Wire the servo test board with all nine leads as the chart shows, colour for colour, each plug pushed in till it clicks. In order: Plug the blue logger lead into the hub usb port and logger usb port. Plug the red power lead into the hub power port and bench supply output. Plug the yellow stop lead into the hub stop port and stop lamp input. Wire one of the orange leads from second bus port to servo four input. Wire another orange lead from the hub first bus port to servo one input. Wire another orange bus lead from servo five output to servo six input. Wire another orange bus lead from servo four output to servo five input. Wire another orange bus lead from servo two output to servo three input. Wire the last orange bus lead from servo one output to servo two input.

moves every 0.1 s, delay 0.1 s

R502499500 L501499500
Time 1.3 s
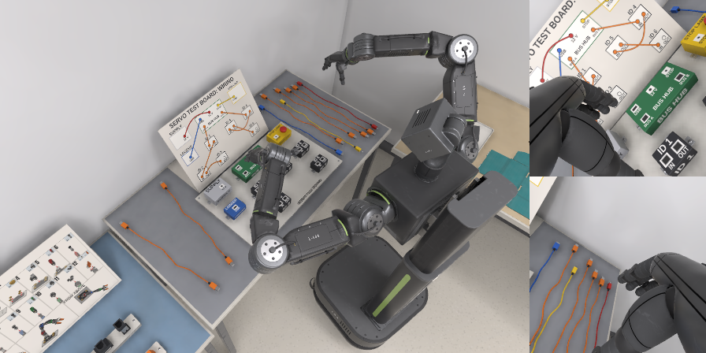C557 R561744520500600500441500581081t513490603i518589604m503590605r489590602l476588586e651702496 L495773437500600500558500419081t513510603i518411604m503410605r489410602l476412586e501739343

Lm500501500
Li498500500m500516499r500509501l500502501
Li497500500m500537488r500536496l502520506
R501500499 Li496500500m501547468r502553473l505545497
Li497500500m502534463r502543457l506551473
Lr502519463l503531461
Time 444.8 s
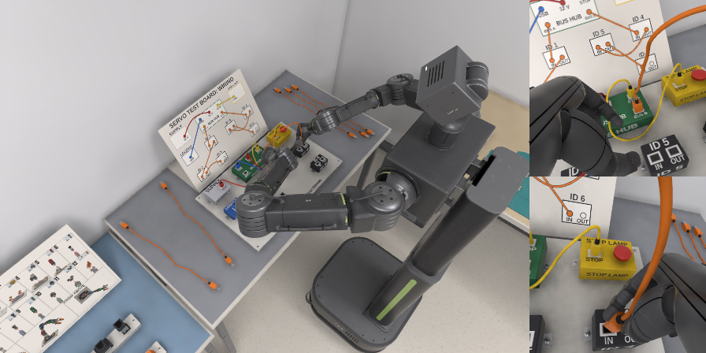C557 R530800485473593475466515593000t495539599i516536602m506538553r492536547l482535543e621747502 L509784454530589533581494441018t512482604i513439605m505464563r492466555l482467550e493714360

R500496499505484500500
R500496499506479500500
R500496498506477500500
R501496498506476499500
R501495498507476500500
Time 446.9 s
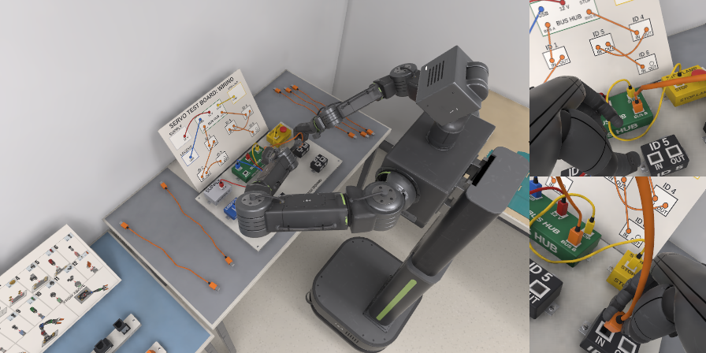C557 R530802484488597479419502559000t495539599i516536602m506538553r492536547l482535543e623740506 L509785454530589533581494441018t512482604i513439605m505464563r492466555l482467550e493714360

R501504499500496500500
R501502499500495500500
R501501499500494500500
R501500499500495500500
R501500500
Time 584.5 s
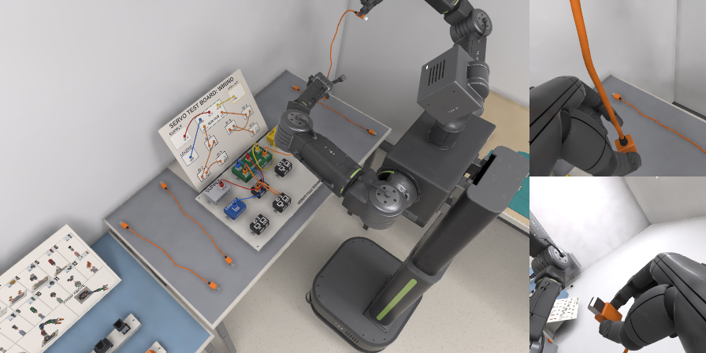C557 R570671503442574466458437435005t512526604i513550606m506538553r492536547l482535542e662692511 L554762515540590517541499409019t513482605i513439605m505464563r492466556l482467550e518704417

hold
hold
hold
Rt504519493
hold
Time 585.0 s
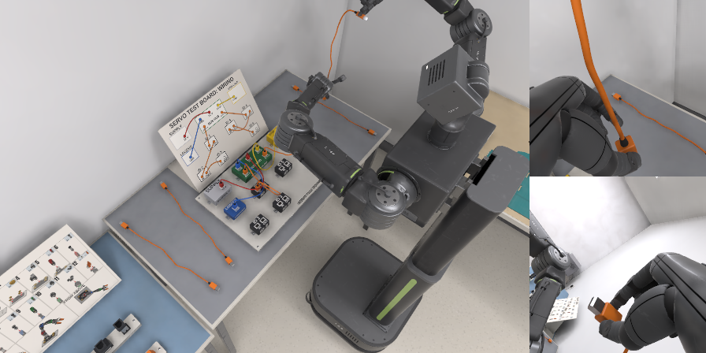C557 R570671503442574466458437435005t512526604i513550606m506538553r492536547l482535542e662692511 L554762515540590517541499409019t513482605i513439605m505464563r492466556l482467550e518704417

hold
hold
hold
hold
hold
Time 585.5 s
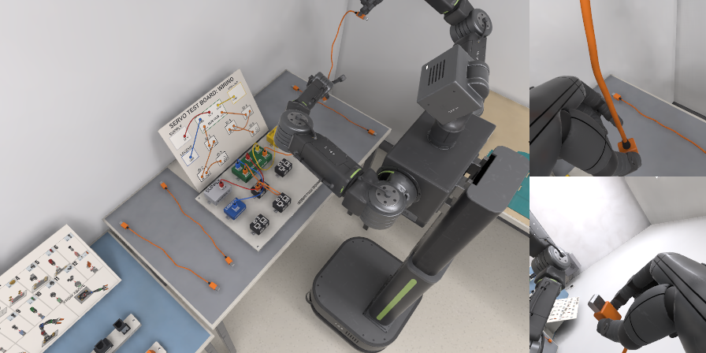C557 R570671503442574466458437435005t515526604i513550606m506538553r492536547l482535542e662692511 L554762515540590517541499409019t513482605i513439605m505464563r492466556l482467550e518704417

Rt500519493
hold
hold
hold
hold
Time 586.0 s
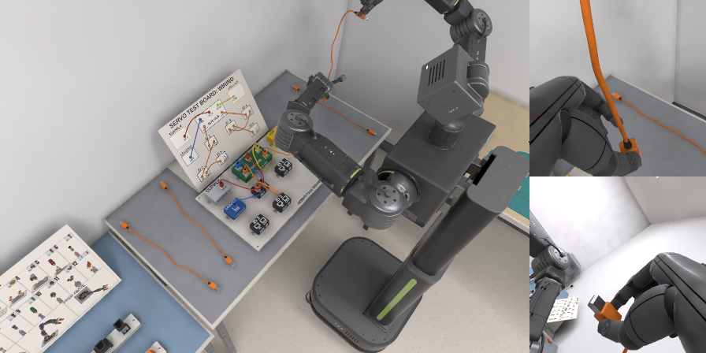C557 R570671503442574466458437435005t514526604i513550606m506538553r492536547l482535542e662692511 L554762515540590517541499409019t513482605i513439605m505464563r492466556l482467550e518704417

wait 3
L501500497
L502501496e498508499
L502503495e498511498
L503504494e497514497
L502504495e498509497
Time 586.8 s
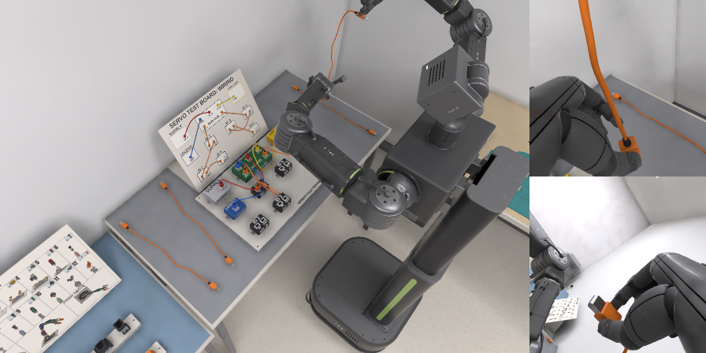C557 R570671503442574466458437435005t514526604i513550606m506538553r492536547l482535542e662692511 L554763514540590517541499409019t513482605i513439605m505464563r492466556l482467550e518705417

L502503495
hold
L501501497500500499500
hold
hold
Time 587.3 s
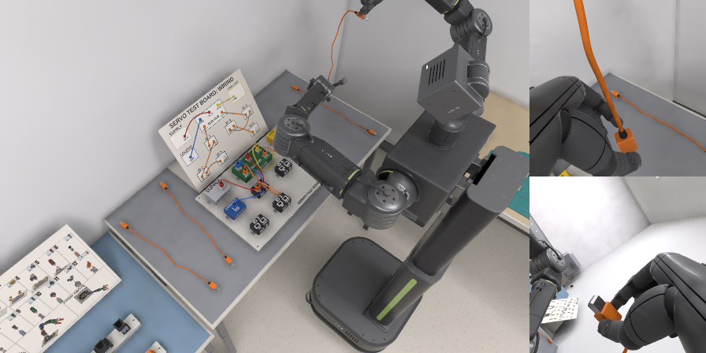C557 R570671503442574466458437435005t514526604i513550606m506538553r492536547l482535542e662691511 L555764513540590517541499409019t513482605i513439605m505464563r492466556l482467550e517707416

hold
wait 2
Lt500497500i500501500
Lt500494500i500505500
hold
Lt500495500i500505500
